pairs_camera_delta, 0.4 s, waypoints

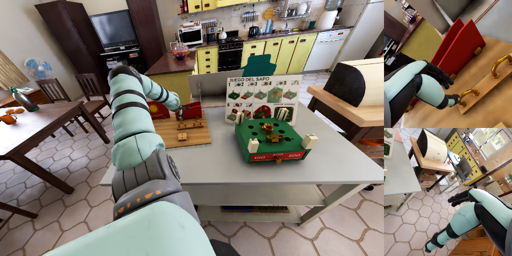R 400 12 -26, 12 77 63, 89 -36 27, 81, tips 13 -10 103, 18 89 104, 3 90 105. L -73 -68 843, 12 76 63, 3 64 -77, 23, tips 13 -22 104, 17 -57 106, 3 -57 105. Base. Head 64 36. Camera 574, -12 -77 -63

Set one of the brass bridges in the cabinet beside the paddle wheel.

R: position x=+0 y=+0 z=+0 | L: position x=+4 y=+30 z=+23 rotation rx=-0.2 ry=-0.7 rz=+0.1 grip=+1 thumb thumb_x=+0 thumb_y=+0 thumb_z=+0 index index_x=+0 index_y=+0 index_z=+0 middle middle_x=+0 middle_y=+0 middle_z=+0 | base forward=+0 left=+0 turn_left=+0.0 | head pan=-0.1 tilt=+0.0
